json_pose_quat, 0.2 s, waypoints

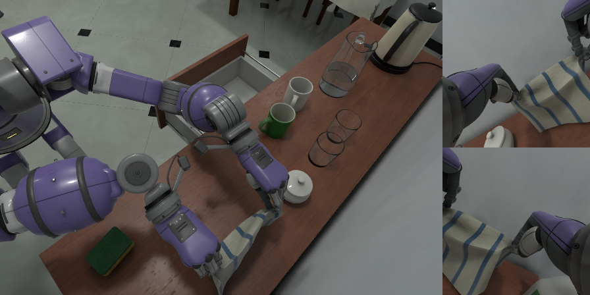R 703 172 1008, 51 0 -86, 86 -4 51, 0, tips 15 36 125, 17 50 125, 6 45 63, -10 43 55. L 698 342 1000, 45 -4 -89, -89 3 -46, 0, tips 16 -49 124, 16 -64 125, 6 -45 63, -10 -44 56. Camera 728 101 1545, -32 41 -85, 70 71 8
{"right": {"position": [0.703, 0.172, 1.008], "rotation": [0.181, 0.696, 0.668, 0.190], "gripper": 0.000, "thumb": [0.015, 0.036, 0.125], "index": [0.017, 0.050, 0.125], "middle": [0.006, 0.045, 0.063], "ring": [-0.010, 0.043, 0.055]}, "left": {"position": [0.698, 0.342, 1.000], "rotation": [0.153, -0.675, 0.700, -0.178], "gripper": 0.000, "thumb": [0.016, -0.049, 0.124], "index": [0.016, -0.064, 0.125], "middle": [0.006, -0.045, 0.063], "ring": [-0.010, -0.044, 0.056]}}

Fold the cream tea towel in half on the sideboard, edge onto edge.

{"right": {"position": [0.676, 0.173, 0.997], "rotation": [0.179, 0.697, 0.669, 0.187], "thumb": [0.016, 0.049, 0.120], "index": [0.020, 0.035, 0.119], "ring": [-0.010, 0.043, 0.056]}, "left": {"position": [0.671, 0.344, 0.989], "rotation": [0.149, -0.675, 0.700, -0.176], "thumb": [0.017, -0.058, 0.120], "index": [0.017, -0.052, 0.122]}}
